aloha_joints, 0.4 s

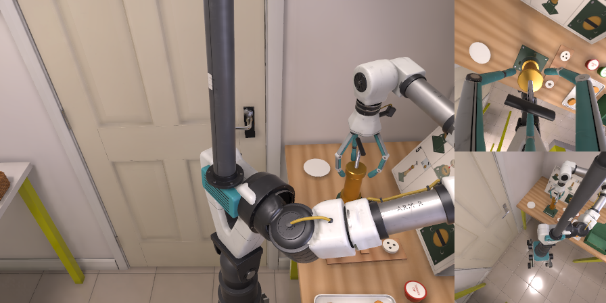R joints 121 42 -92 115 -64 96 25, 376 -90 218, 0 0 -100, -66 -75 0, 72, tips 0 -43 199, 36 21 199, -37 21 200. Torso joints 326. Base. Camera -338 -556 985, 40 65 -65, 81 -58 -7
[2.118, 0.729, -1.614, 2.002, -1.125, 1.677, 0.444, 0.41, 0.000, -0.043, 0.199, 0.036, 0.021, 0.199, -0.037, 0.021, 0.200, 0.326, 0.000, 0.000, 0.000]

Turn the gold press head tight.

[2.009, 0.717, -1.484, 1.996, -1.169, 1.756, -0.477, 0.41, 0.000, -0.042, 0.199, 0.037, 0.021, 0.199, -0.036, 0.021, 0.200, 0.327, 0.000, 0.000, 0.000]
